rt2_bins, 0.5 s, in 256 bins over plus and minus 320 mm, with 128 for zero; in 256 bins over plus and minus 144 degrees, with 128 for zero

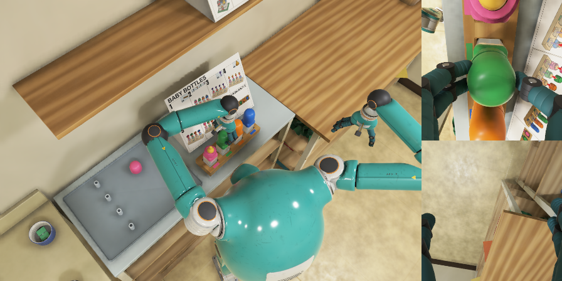R 150 -429 282, 0 0 -100, 75 66 0, 126, tips 0 -75 146, 12 74 147, -12 74 147. L 384 14 151, 2 3 -100, 91 42 3, 42, tips 0 30 145, 12 -29 146, -12 -29 146. Base. Camera -305 346 1453, 46 -18 -87, -34 -94 2

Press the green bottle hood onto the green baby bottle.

0 128 128 128 128 128 128 0 128 128 128 128 128 128 128 128 128 128 128 124 128 128 128 200 128 128 128 128 128 127 128 128 128 128 128 128
